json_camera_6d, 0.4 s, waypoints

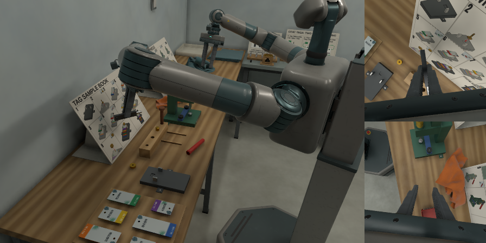R 138 -317 1569, -18 94 31, -82 -31 48, 40. L -232 -34 1167, -25 89 37, -51 -45 73, 12. Base. Camera 751, 3 -86 -51
{"right": {"position": [0.138, -0.317, 1.569], "rotation": [-0.547, 0.167, -0.820, -0.818, -0.312, 0.483], "gripper": 0.040}, "left": {"position": [-0.232, -0.034, 1.167], "rotation": [-0.822, 0.005, -0.569, -0.510, -0.450, 0.733], "gripper": 0.012}, "base": [0.000, 0.000, 0.000]}

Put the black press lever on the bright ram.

{"right": {"position": [0.138, -0.317, 1.569], "rotation": [-0.547, 0.166, -0.820, -0.818, -0.313, 0.482], "gripper": 0.040}, "left": {"position": [-0.114, -0.116, 1.259], "rotation": [-0.943, -0.159, -0.293, -0.178, -0.503, 0.846], "gripper": 0.000}, "base": [0.000, 0.000, 0.000]}
